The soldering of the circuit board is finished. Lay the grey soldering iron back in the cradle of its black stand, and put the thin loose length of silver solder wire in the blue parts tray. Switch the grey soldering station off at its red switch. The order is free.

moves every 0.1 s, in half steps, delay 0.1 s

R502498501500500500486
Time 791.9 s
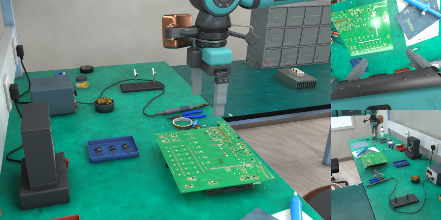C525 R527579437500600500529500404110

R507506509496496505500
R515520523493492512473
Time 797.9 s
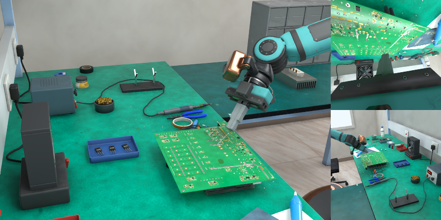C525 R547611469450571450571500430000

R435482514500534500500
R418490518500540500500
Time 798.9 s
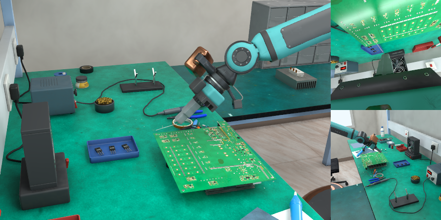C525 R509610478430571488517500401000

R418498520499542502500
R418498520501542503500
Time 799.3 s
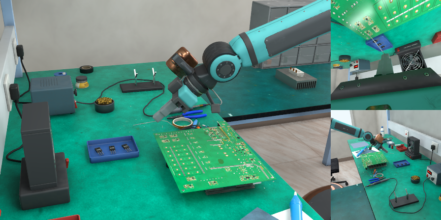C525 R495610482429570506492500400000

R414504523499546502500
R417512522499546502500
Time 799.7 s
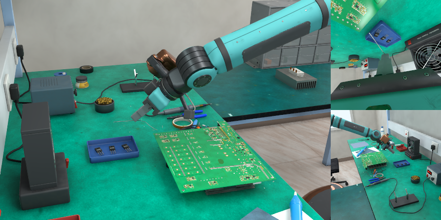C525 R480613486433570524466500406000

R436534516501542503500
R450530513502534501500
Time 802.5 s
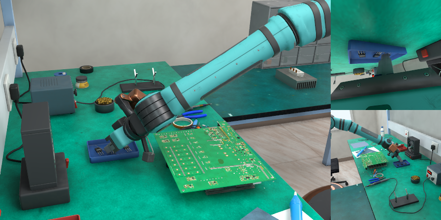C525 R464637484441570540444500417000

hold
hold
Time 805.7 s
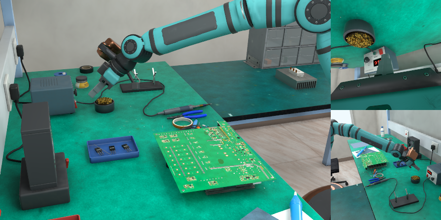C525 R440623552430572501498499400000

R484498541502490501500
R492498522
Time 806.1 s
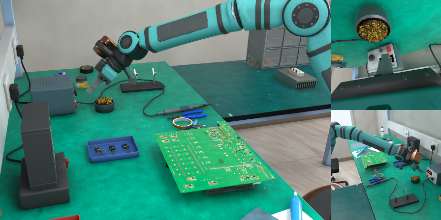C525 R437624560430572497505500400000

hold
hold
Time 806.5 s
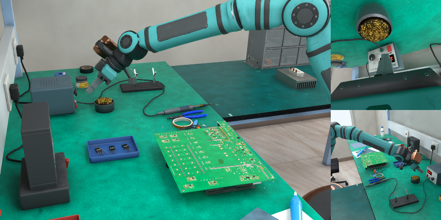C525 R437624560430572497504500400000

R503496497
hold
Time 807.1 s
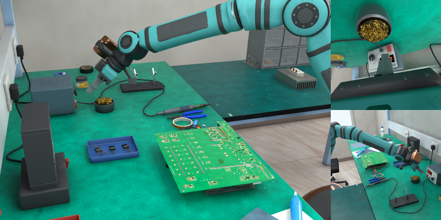C525 R437624560430572497504500400000

R469566491
R469562491
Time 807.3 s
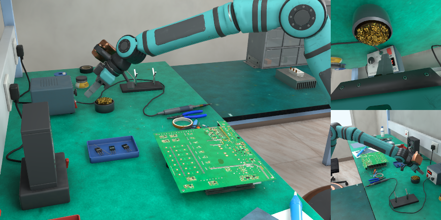C525 R434631559431572497504500400000

R472542489500502500500
R472528489
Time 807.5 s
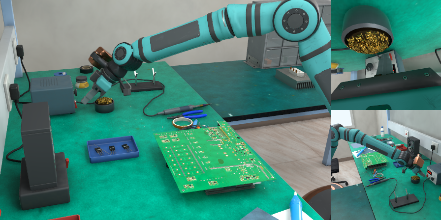C525 R431635559431572498503500400000

R476516491
R481510493
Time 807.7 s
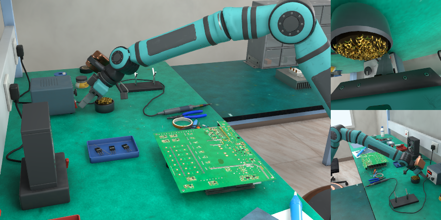C525 R429637558431572498503500400000

hold
R497498497
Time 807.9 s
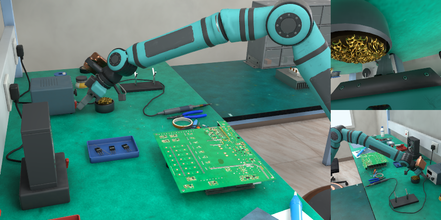C525 R428638558431572498503500400000

R513484501
R530466505
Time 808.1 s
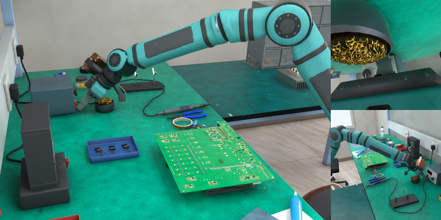C525 R428638558431572498503500400000

R545444506
R551430502
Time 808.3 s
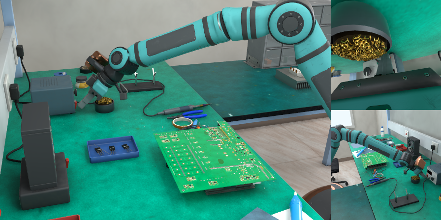C525 R431634558431572498503500400000

R546430498
R536440496
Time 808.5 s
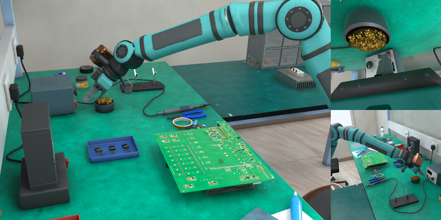C525 R435630558430572498503500400000

R522460500
R511480500
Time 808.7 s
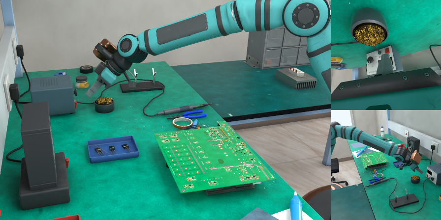C525 R438624558430572498503500400000

hold
hold
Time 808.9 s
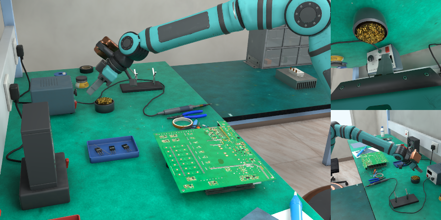C525 R438624558431572498503500400000

hold
hold
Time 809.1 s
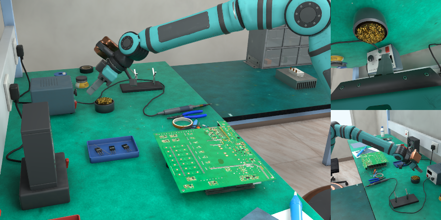C525 R438624558431572498503500400000

R532482499500496500510
R565470503499492502511
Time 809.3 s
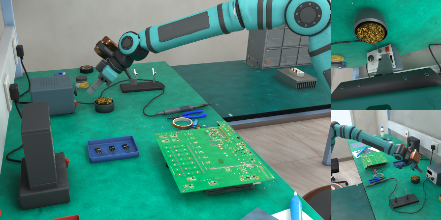C525 R439624558431572498503500400001

R604470507499488502500
R625484509499486502506
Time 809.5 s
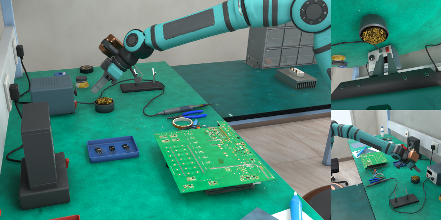C525 R447620559430571495507500400011

R636498507500484500500
R642502509500484500506
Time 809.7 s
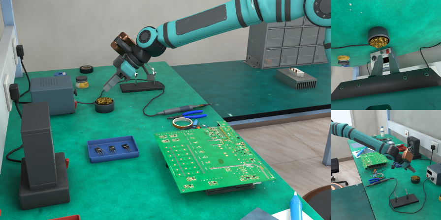C525 R459620560430571492511500401017

R643504507501482498500
R642504509501482498505
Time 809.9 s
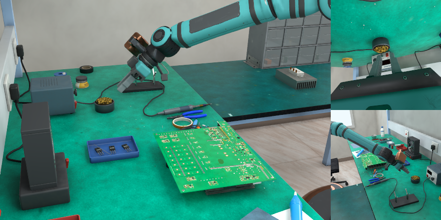C525 R471621560431571489516500401023

R642504509501482498500
R642502509500484500506
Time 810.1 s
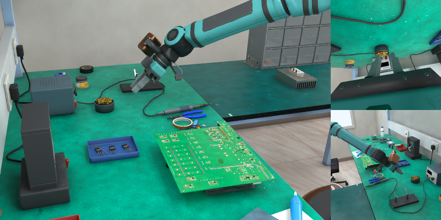C525 R483621561431571485521500402028

R645502508500484500500
R645502508500484500500
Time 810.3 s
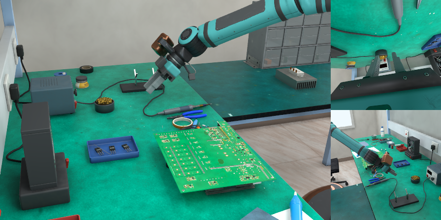C525 R495622562432571482526500403034

R642504509501484498500
R638504509501484498500
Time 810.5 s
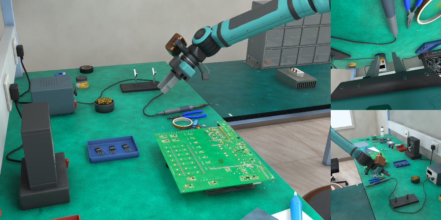C525 R505622562432571480529501404034

R619502507499486497500
R594502506498488499503
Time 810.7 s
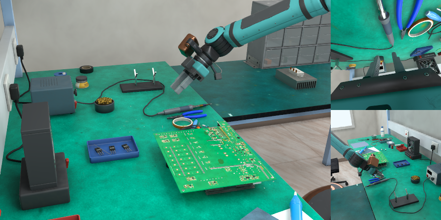C525 R516622563433571477533501406034

R559500503
R533500502501496498500
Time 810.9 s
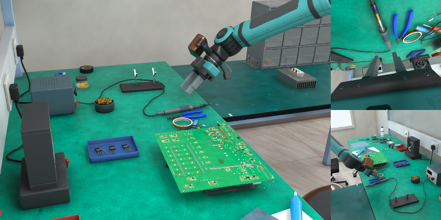C525 R524623563434571474536500407037

hold
hold
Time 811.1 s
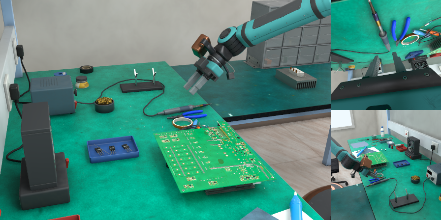C525 R526623563435571474537500407037

hold
hold
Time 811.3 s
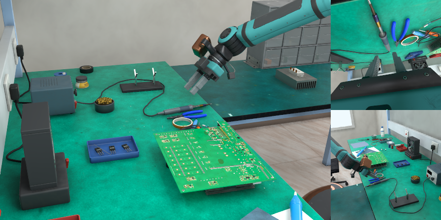C525 R526623563435571474537500407037

hold
hold
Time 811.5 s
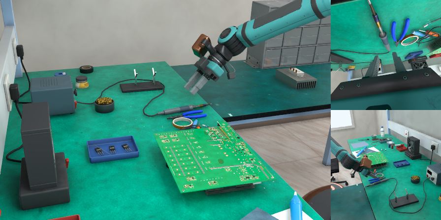C525 R526623563435571474537500407037

R486516491500498500497
R469536480500494500495
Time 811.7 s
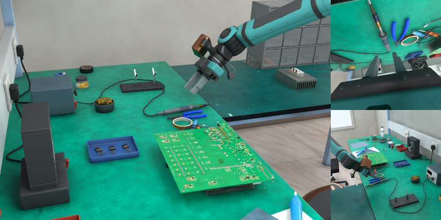C525 R526623563435571474538500407035

R455552472500492500500
R451556471500492500500
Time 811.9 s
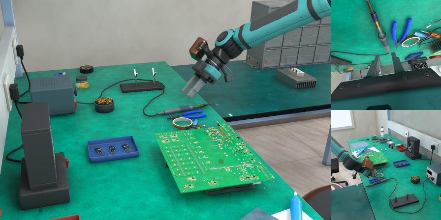C525 R523627562436571473539500408032

R462548477
R472540483
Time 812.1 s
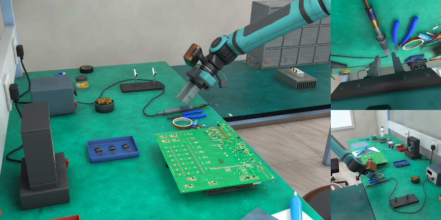C525 R518633559437572471542500409032

R486534491499498502500
R492530493
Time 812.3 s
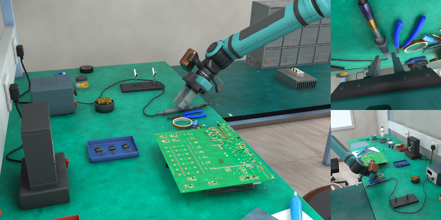C525 R516636558437571470542500409032

R497520497
hold
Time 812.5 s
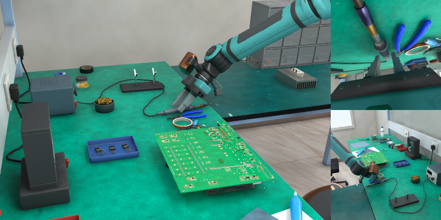C525 R516639558436571470542500409032

hold
R503496499500500500468
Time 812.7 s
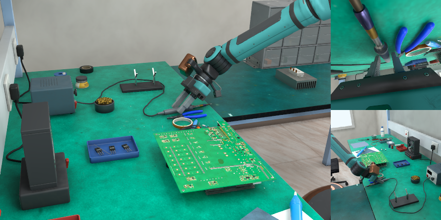C525 R515639557436571470542500409032

hold
hold
